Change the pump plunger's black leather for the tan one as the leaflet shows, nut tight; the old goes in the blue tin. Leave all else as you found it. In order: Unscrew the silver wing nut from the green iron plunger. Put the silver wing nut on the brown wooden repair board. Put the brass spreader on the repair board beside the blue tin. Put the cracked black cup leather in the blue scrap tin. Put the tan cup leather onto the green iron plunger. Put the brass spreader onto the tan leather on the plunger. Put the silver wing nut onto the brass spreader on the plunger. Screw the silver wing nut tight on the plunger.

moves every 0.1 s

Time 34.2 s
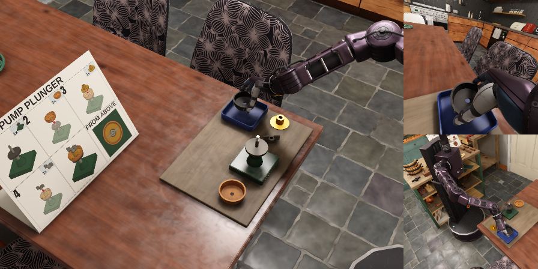C548 R535767525454588490478500598049t513497605i513578606m505538553r491535547l482535543e622701513

R500499499
hold
hold
R502506496
R504513493
R503518494
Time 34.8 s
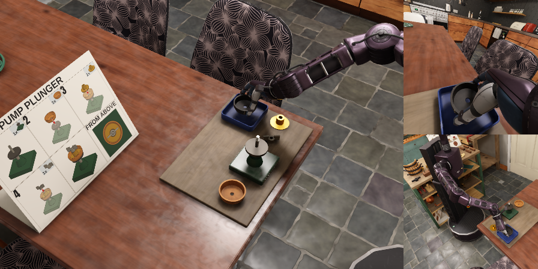C548 R536770523454588490478500598049t513497605i513578606m505538553r491535547l482535543e622703513

R502518497
R501517499
R501513499
hold
R501501499
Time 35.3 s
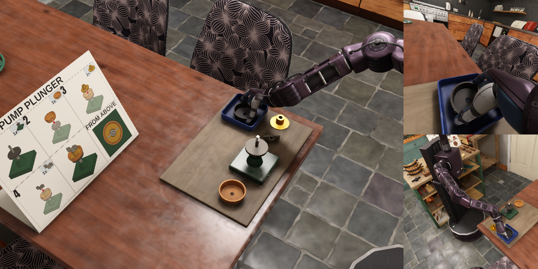C548 R536777523454588490478500598049t513497605i513578606m505538553r491535547l482535543e621708510

hold
hold
R501498499t500508502i500491501
R501495499t501500500i500499500
R500487499t500499500i500502500e501489503
R500478498t500498499i500504500
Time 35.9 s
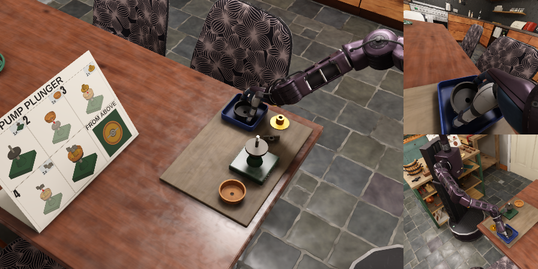C548 R536774523454588490478499598053t513494605i513581605m505538553r491535547l482535543e622706511

R499467492500497499500
R498462485500493499500
R496460474500491499500i500503499m500499503r500500501l500499502
R495463465501491499500m500500505r500499503l500499503e497476500
R493468457501490498500m500500505l501498505
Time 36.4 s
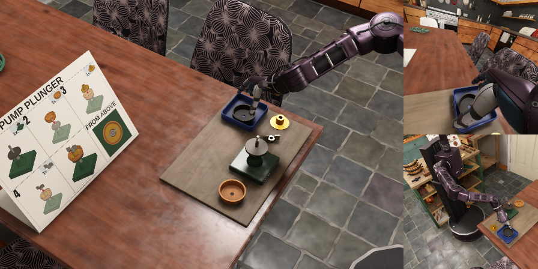C548 R534755511457589485466499594056t513493604i513585605m505538556r491535549l481534545e622695514

R492473453501490498500m500500505r500499505l500499503
R492478451500490499500i500501500m500499504l500500503
R492482450500490499500m500499504r500500504l500500502
R492485448501490499500r500500502e484490480
R492489447501491499500r500500502e484491478
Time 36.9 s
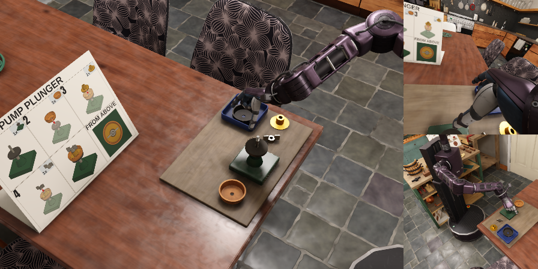C548 R530746486462590479450499587056t513492604i513586605m505537562r491534554l482533549e616689507

R492494447501491499500l501500501e483494475
R491499446500490499500
R491505447500490499500
R492511449501490499500
R493520452501490499500
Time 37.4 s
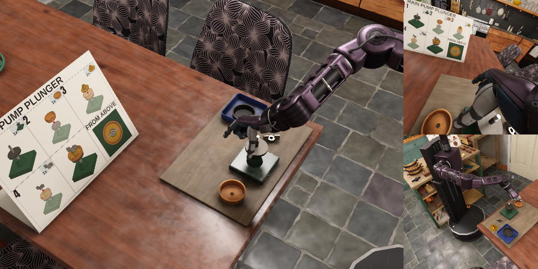C548 R525748459468591474436499577056t513492604i513586605m505537562r491534555l482533550e608690493

R493528457501490499500e488517469
R495536467501491499500e491520472
R497540477501492499500
R499537487500493499500
R500528495500494500500
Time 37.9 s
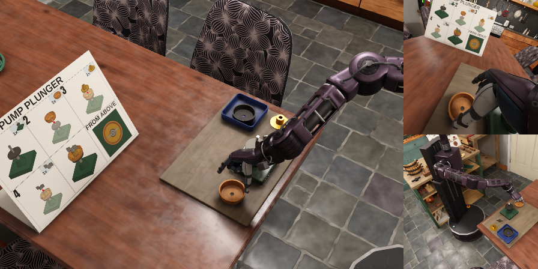C548 R523767446475592471425500567056t513492604i513586605m505537562r491534555l482533550e604701481

R501516498
hold
hold
hold
R500509500t500497499i500503499
R500519500
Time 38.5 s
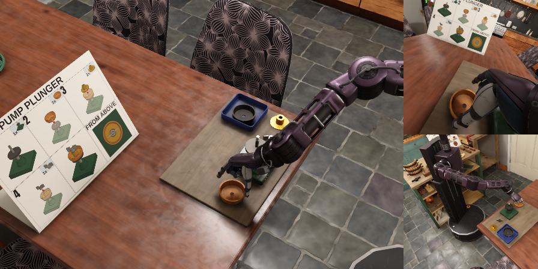C548 R523770446474592471424500565057t513492604i513587604m505537562r491534555l482533550e604705479

R501523499
R501518499t500499500
R501510500
hold
hold
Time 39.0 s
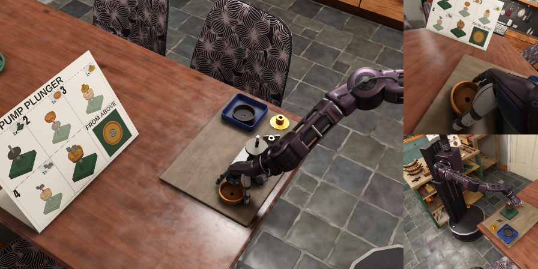C548 R523778447475592471424500565061t513490603i513589604m505537562r491534555l482533550e605710477

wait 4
Rt500510502i500490502
hold
Rt500509501i500491501
Rt500503500i500497500
Rt500506501i500492501m500500499
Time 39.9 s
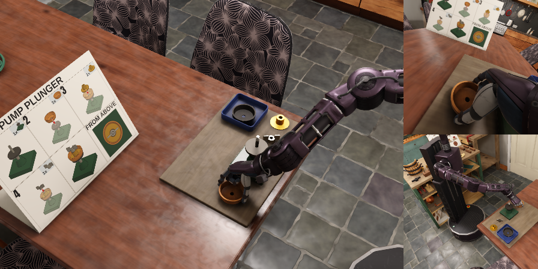C548 R523778447475592471424500565049t513497604i513581605m505537562r491534555l482533550e605710477

Rt500516502i501483502m500500497r500500498l500500498
Rt501526501i502474501
Ri501475500m500500497r500500497
R501496499t501526499i501474499m500500497l501500498
R501484499500501500500r500500498e497488504
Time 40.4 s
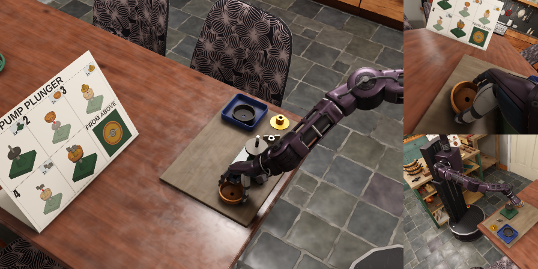C548 R523778446475592471424500565046t513499605i513579606m505537558r491534553l482533547e605710477

R502470501500503500500m500500497r500500498l501500498e498476510
R505457505500504500500
R508449511500505500500t502525500m500500498r500500498l500500498
R512448517500506499500m500500498r500500498
R517450524500506499500e509465532
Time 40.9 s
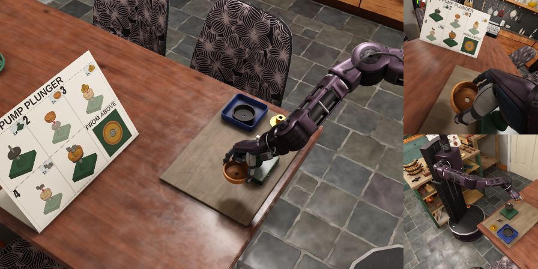C548 R526757451472592473429500571046t513499605i513578606m505537555r492534550l482533545e605695487

R521455530500506500500m500501498r500501498l500501499e514466534
R524463536500506500500e519473537
R527475538500506499500e522480536
R525488535500505499500
R518502526i501476499r500501499l500501499
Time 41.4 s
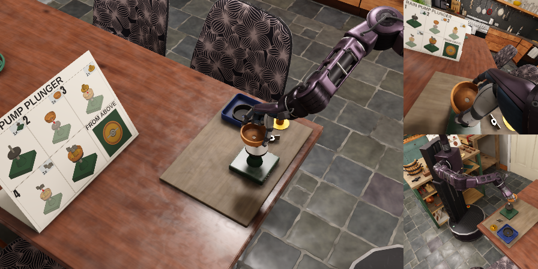C548 R536741467470592475437500577046t513499605i513578606m505538553r492534548l482534544e615683505

R510510515500502500500
R505508506
hold
hold
hold
R500500499
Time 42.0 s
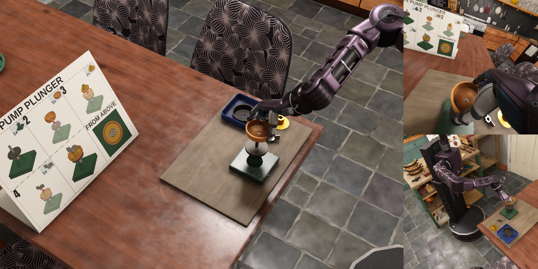C548 R540744473469592476438500579046t513499605i512578606m505538553r492535547l482535543e617685508

R500502499
R500504499
R500504499
R500503499
R501503498
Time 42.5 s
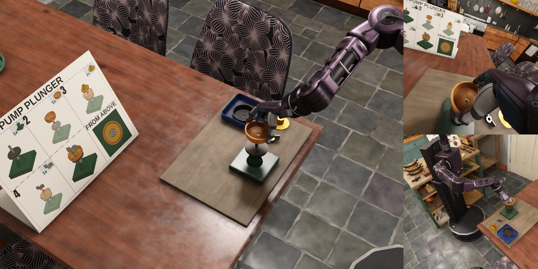C548 R540746473469592476438500579046t513499605i512578606m505538553r492535547l482535543e617686508

R501504498
R501505499
R501505499
R501505499
R500505499
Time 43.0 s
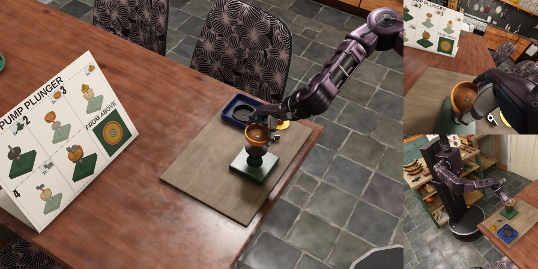C548 R540748473469592476438500579046t513499605i512578606m505538553r492535547l482535543e617687508

R500505499
R501506499
R501506499
R501506499
R501505499
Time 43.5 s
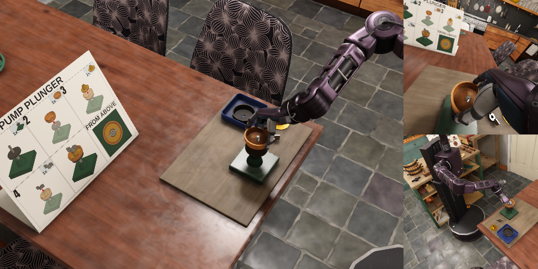C548 R540752473469592476438500579046t513499605i512578606m505538553r492535547l482535543e616690507

R501505499
R501505499
R501505499e498500498
R501505499
R500505499
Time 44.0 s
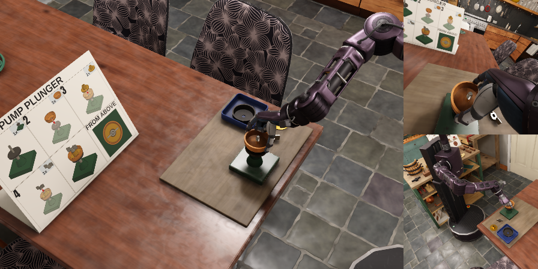C548 R540754473469592476438500579046t513499605i512578606m505538553r492535547l482535543e616690507

R501506499
R501505499
hold
hold
Rt500526500r500501499
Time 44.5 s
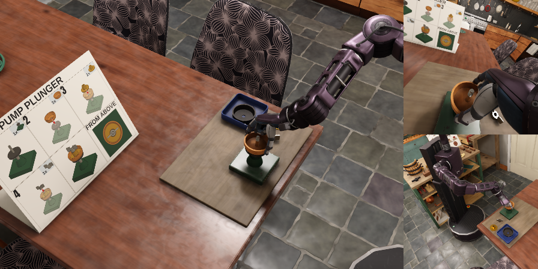C548 R540757473469592476438500579046t513499605i512578606m505538553r492535547l482535543e616692506

hold
Rt500521500i501480500
R500498499t501508501i501492501
R500496499t501499500i500501500r500499501
R500489499t501497500i500503500
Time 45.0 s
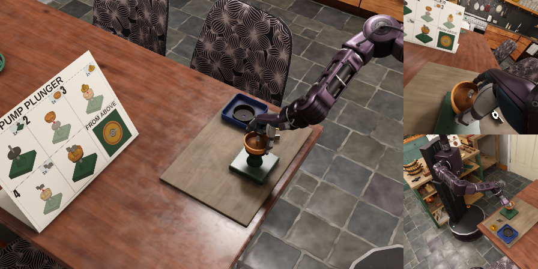C548 R540756473469592476438500579048t513498605i513580605m505538553r492536547l482535543e616692506

R501481499t500495500i499504500
R501477500500501500500t500495499i500505499m500499504r500499502l500499501
R502478501m500500505r500499505l500498504
R506486507500502500500m500500505l500499503
R511495516500504501500t500499500m500500505l501499505e510495512
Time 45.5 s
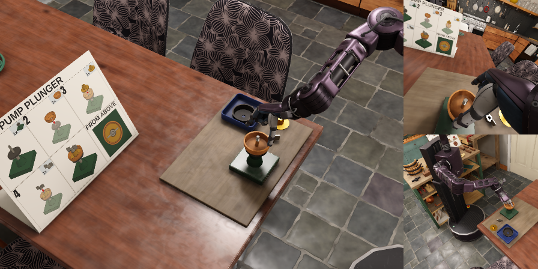C548 R541747474469592476440500580055t513492604i512583606m505537558r492534551l482534546e618687509

R517504527500506502500m500499504r500500502e517498519
R522511534499507502500m500499503r500500502
R525517537499508502500m500500502
R526520539499509502500r500500502l500500501
R526522539499509502500e526512521
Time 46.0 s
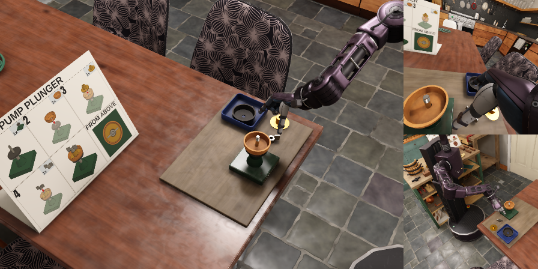C548 R551753492463590479451499587055t513492604i512583606m505537562r492534554l482533549e629690520

R525522539499509502500e526509519
R525522538499509502500
R524523537499509502500
R521520532499508502500
R517516526499507501500
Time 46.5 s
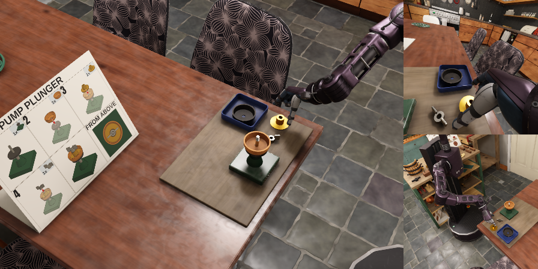C548 R562764510457589483464500593055t513492604i512583606m505537562r492534555l482533550e642696528

R510509515
hold
R501500500
hold
R500501499t500505501i500499500
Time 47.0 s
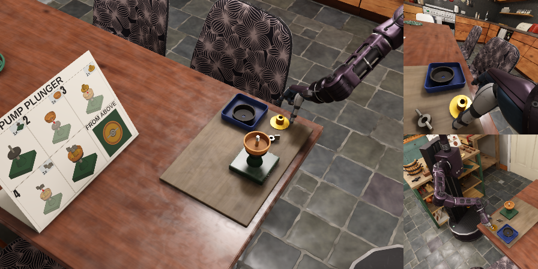C548 R566767516456588485468500595055t513492604i512583606m505537562r492534555l482533550e644697530

R498508498t500514501i500491500
R495517497e490508494
R495521497t500510500e489510493
R497519498t500508499i500494499e491509494
R500512498t500509499i500492499
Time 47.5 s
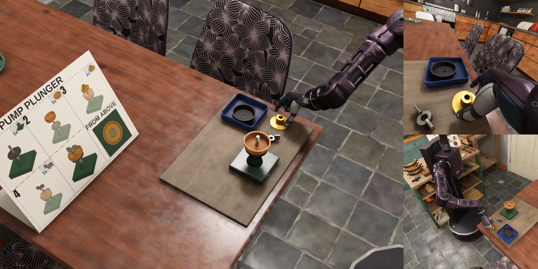C548 R564775515456588485468501595035t513507605i512573606m505537562r492534555l482533550e640701527

R501504499t500509500i500490500
Rt500503500i501497500
Rt500510499i501491499m500500498r500500499l500500499
Rt500499500i500497500m500499500r499500500l500499500
Rt500509499i500489498m500500499r500500499l500500499
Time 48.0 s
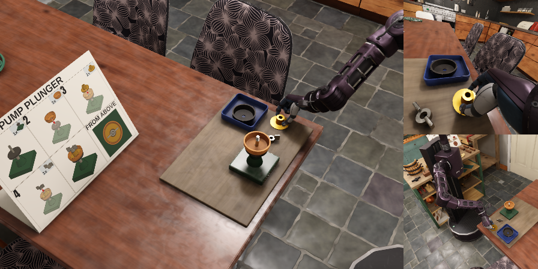C548 R564776515456588485468501595018t513518604i513560605m505537561r492534555l482533549e640701527

Rt500503500i500496500m500500501r500500501l500500501
Ri500496500
Rt500502501i500503501
Rt500503500
Rt500504500
Rt500501500i500499500
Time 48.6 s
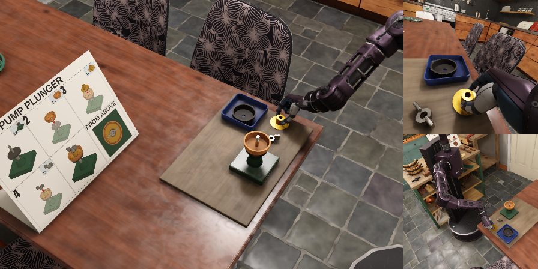C548 R564776515456588485468500595013t513522605i513559605m505537562r492534556l482533550e640701527

Rt500510498i501489498m500500499r500500499l500500499
Rt501518494i502481494m500500497r500500497l500500498
Rt502523491i503477491l501500498
Rm500500497l501500498
R500496499t503523492i504478492m500500497r500500498l501501498
R500485498501499500500r500500498
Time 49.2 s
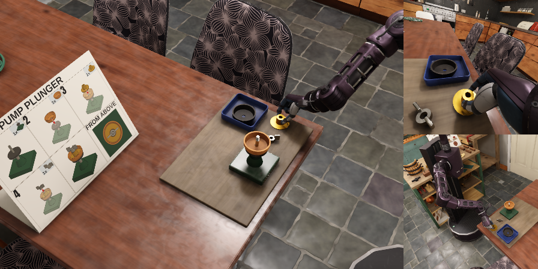C548 R564776515456588485468500595009t513525604i513556605m506537558r492534553l483533547e640701527

R498472495501497501500m500500497r500500498l500500498
R494460488500495501500r500500498l500500498
R490455479500493500500e498476501
R485455471500492500500t503522491m500500498r500500498l500500498
R481460465500491500500
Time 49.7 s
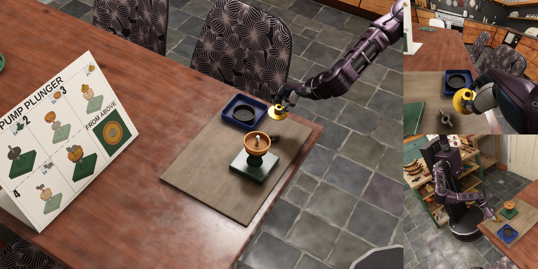C548 R559756506457588480458500591008t512525604i515556605m506537555r492534549l482534545e640692528

R479465461500491500500
R478469459500492500500i502477491m500501498r500501499l500501499e476485484
R477473457500492500500e473485480
R476476455500492500500e473487478
R477483456500492500500e473493476
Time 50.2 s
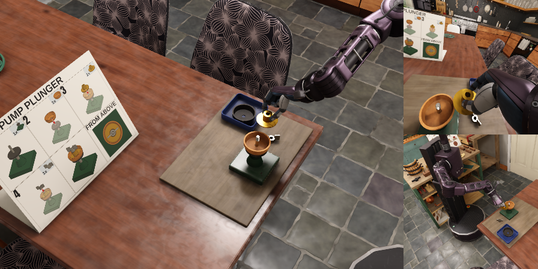C548 R548743486461588475446500584009t513526604i513556605m506538552r492535548l482535543e628685519

R478488460500493500500t504522492r499501499l500501499e476496477
R484499470500494500500e482499481
R491505481500496501500
R497504492500498501500
hold
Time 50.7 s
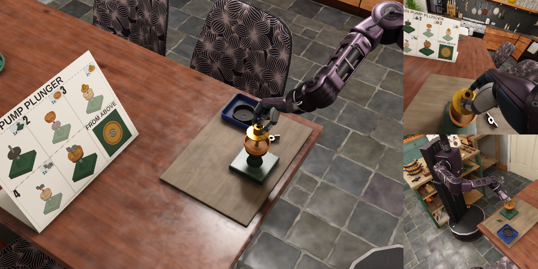C548 R540742473463588472439500579009t514525604i513556605m506538552r491536547l482536543e620684511

hold
R501499498
hold
hold
R501501499t501522491
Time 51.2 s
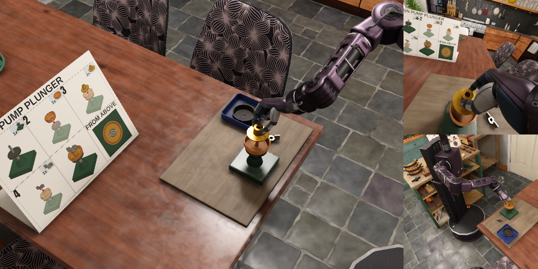C548 R540742473463588471439500579009t514525604i513556605m506538552r491536547l482536543e619685511

R502503499
R502503499
R501503499
R501503499
R501504499
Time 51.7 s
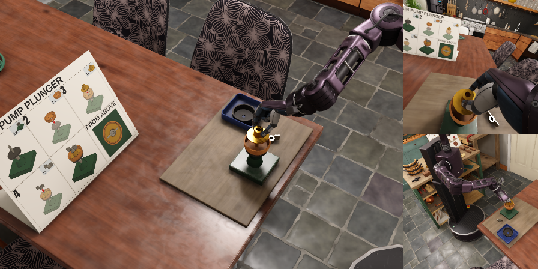C548 R541745473463588471439500579009t513525604i513556605m506538552r491536547l482536543e619686511

R501504499
R501504499
R501505499
R501505499
R500505499
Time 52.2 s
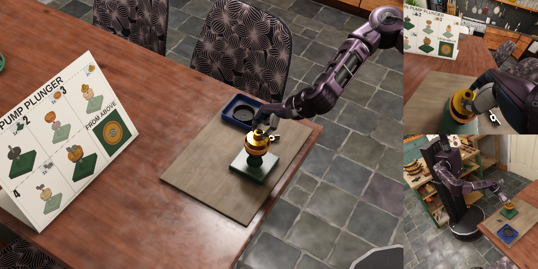C548 R541748473463588471439500579009t513525604i513556605m506538552r491536547l482536543e619688511

R500504499
R501505499
R501505500
R501505500
R501505499
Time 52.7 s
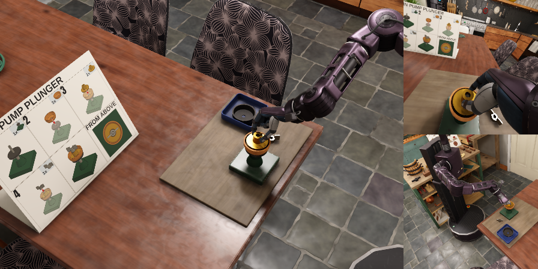C548 R541750473463588471439500579009t513525604i513556605m506538552r491536547l482536543e619690510

R501505499
R501505499
R501504499
R501505499
R501504499
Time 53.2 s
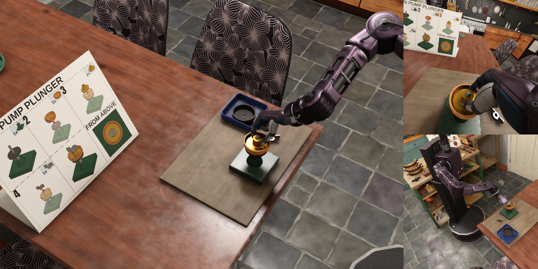C548 R541754473463588471439500579009t513525604i513556605m506538552r491536547l482536543e619692510

hold
hold
R500497499t502518494i503482494
R500495499t501507498i501493498
R500487499t500499500i500501500e500490501
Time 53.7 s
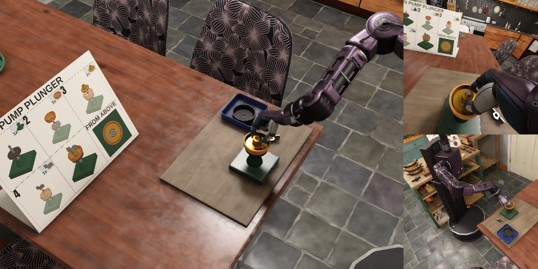C548 R541753473463588471439500579010t513525604i513557605m506538552r491536547l482536543e618692510

R502480500t500497500i499503500e502486502
R504480503500501500500t500496500i500505500e504485504
R508487509501503499500t500489500i500510500m500499504r500498502l500499501e506490506
R514498519501506498500t500490500i500507500m500499505r500499505l501498503
R520507528501508497500t500493500r500499505l501498505
